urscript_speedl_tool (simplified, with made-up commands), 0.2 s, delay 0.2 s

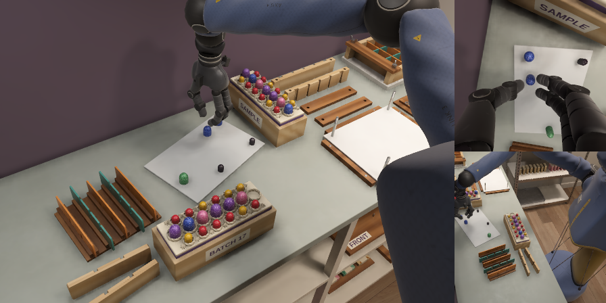R -19 786 970, 0 100 0, 78 0 -63, 22, tips 0 -23 176, 15 21 178, -15 22 178. Camera 866, 3 69 72, 100 -4 0

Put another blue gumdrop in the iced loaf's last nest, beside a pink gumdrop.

speedl(in_tool([0.001, 0.003, 0.071, 0.00, 0.00, 0.00]), a=5)
rq_move(212)
set_thumb([0.000, 0.000, 0.000])
set_index([0.000, 0.000, 0.000])
set_middle([0.000, 0.000, 0.000])
